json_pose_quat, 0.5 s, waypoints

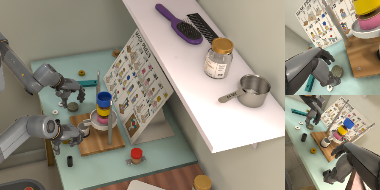R 308 -139 81, 0 0 -100, 91 42 0, 69, tips 16 4 124, 27 89 125, 6 89 125, -13 40 67. L 387 131 34, 0 0 -100, -94 -35 0, 55, tips 17 -11 124, 27 -82 125, 6 -82 125, -13 -40 66. Base. Camera 139 -1202 1350, 29 67 -68, 94 -32 8
{"right": {"position": [0.308, -0.139, 0.081], "rotation": [0.001, -0.537, -0.844, -0.002], "gripper": 0.069, "thumb": [0.016, 0.004, 0.124], "index": [0.027, 0.089, 0.125], "middle": [0.006, 0.089, 0.125], "ring": [-0.013, 0.040, 0.067]}, "left": {"position": [0.387, 0.131, 0.034], "rotation": [0.001, 0.821, -0.571, 0.001], "gripper": 0.055, "thumb": [0.017, -0.011, 0.124], "index": [0.027, -0.082, 0.125], "middle": [0.006, -0.082, 0.125], "ring": [-0.013, -0.040, 0.066]}, "base": [0.000, 0.000, 0.000]}

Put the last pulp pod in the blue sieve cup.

{"right": {"index": [0.028, 0.088, 0.125], "ring": [-0.013, 0.041, 0.066]}, "left": {"position": [0.387, 0.131, 0.011], "gripper": 0.054, "thumb": [0.017, -0.012, 0.124], "index": [0.027, -0.083, 0.125], "middle": [0.006, -0.083, 0.125]}}
